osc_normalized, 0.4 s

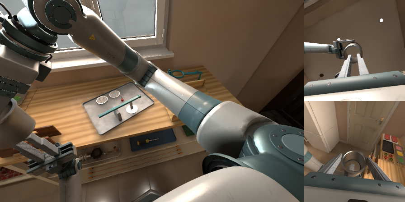R 422 181 476, 0 79 -62, 100 0 0, 97. L 420 185 363, 0 0 100, 0 100 0, 22. Base. Camera 124 -38 675, 59 -34 -73, -49 -87 0

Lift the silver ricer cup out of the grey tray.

[-0.002, 0.002, -0.010, 0.000, 0.000, 0.000, -0.32, 0.000, 0.000, 0.000, 0.000, 0.000, 0.000, 0.66, 0.000, 0.000, 0.000]
